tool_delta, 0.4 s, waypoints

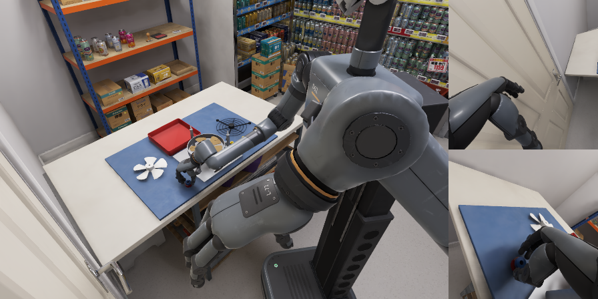R -216 904 845, 0 100 -1, -95 1 30, 29, tips 17 24 123, 25 69 125, 6 69 125, -13 41 61. L 6 331 188, 0 100 0, 99 0 13, 96, tips 17 13 122, 29 -106 123, 6 -107 125, -18 -107 121. Base. Camera 946, -3 65 76, 100 5 0

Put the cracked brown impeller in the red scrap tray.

R488498398500500497501t500499500i500502500m500501500r500500504 L500500500 B500500500
